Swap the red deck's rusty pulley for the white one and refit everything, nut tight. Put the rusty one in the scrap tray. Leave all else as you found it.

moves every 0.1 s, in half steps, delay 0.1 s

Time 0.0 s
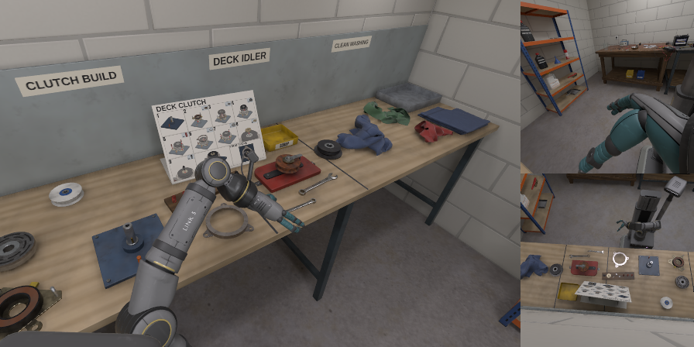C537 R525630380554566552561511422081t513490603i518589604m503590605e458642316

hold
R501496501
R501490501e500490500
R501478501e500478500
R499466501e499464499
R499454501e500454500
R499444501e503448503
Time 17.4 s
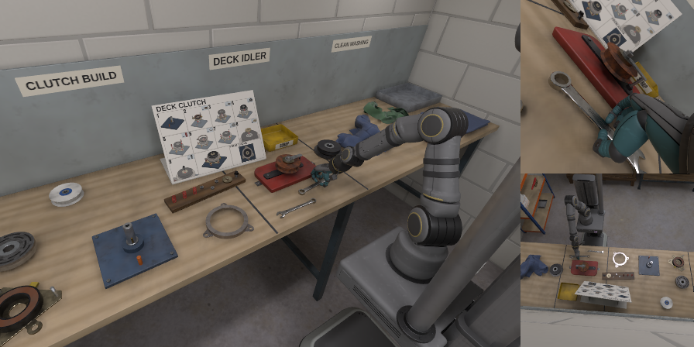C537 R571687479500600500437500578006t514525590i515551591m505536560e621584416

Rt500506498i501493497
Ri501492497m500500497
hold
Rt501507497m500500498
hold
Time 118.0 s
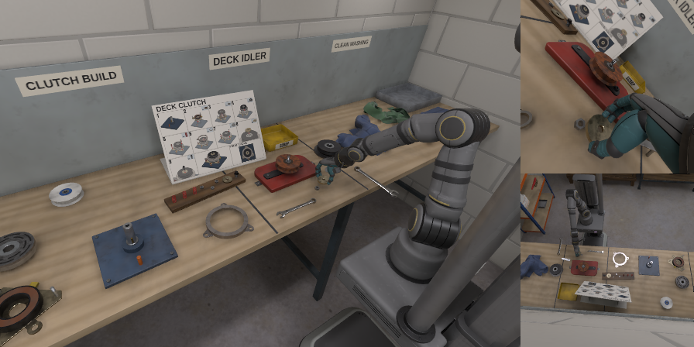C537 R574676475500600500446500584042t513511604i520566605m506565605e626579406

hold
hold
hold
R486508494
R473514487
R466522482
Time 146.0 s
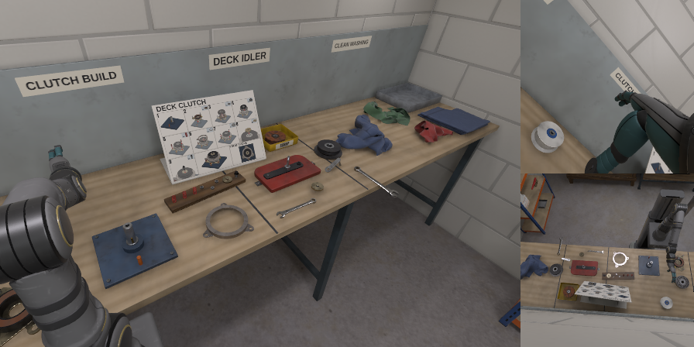C537 R373634412467579552458439567081t513469588i518610590m503611591e434577311

R471528531487500493500
R450546551479498487500
R435558565475498483500
R425568572469496480500
R420572575468496478500
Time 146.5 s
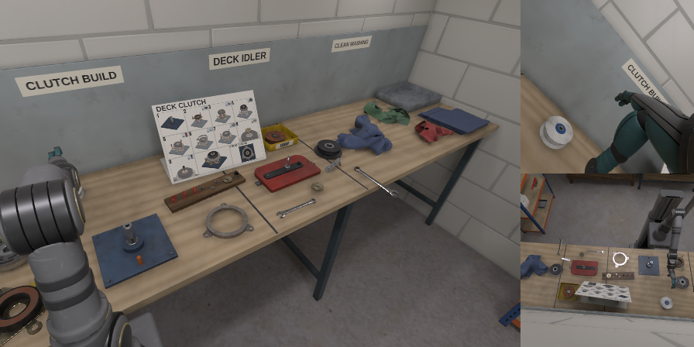C537 R366640418472585544455448572081t513469588i518610590m503611591e432579322

R418574576468494478500
R417572575469496480500
R421572574471496478500
R427572571471498478500
R440570564473498481500
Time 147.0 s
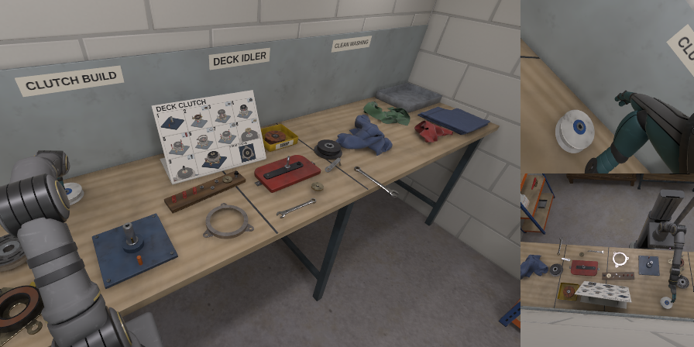C537 R350656433485596522446473580081t513469588i518610590m503611591e413592340

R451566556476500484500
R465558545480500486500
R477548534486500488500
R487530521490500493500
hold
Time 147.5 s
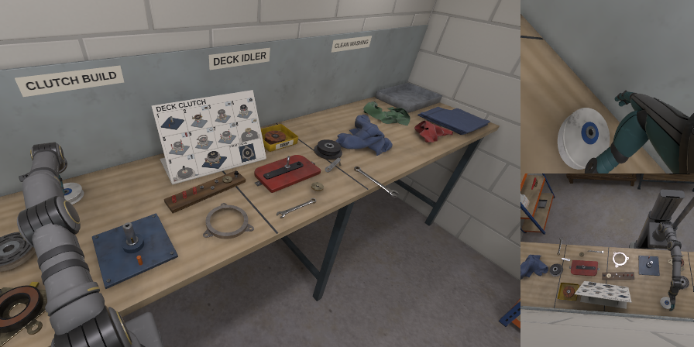C537 R341670444497600505443495582081t513469588i518610590m503611591e401619355

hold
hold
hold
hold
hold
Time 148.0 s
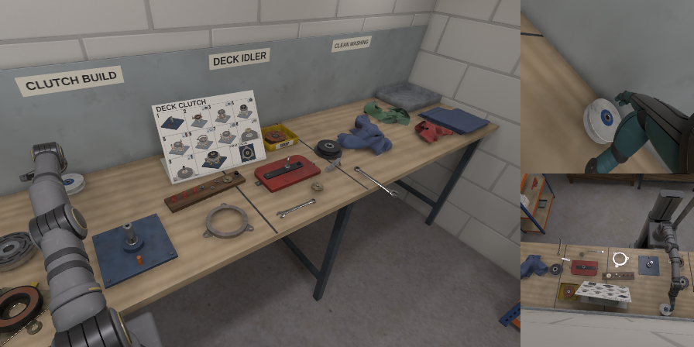C537 R340671445498600502443497582081t513469588i518610590m503611591e401627358

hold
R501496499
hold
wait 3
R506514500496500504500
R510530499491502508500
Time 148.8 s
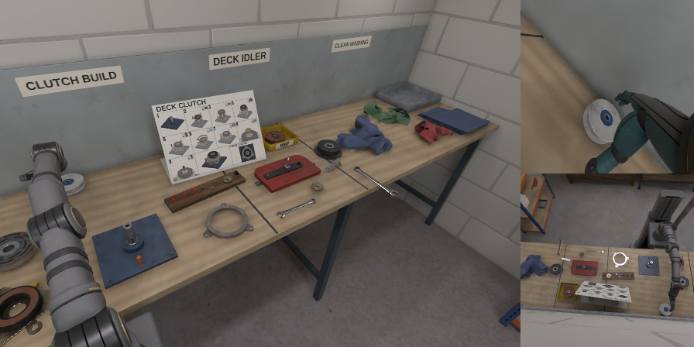C537 R340671444498600502443497582081t513469588i518610590m503611591e401626358

R514542497488502511500
R514544497488502511500
R511536497491502508500
R508528500
R503522500
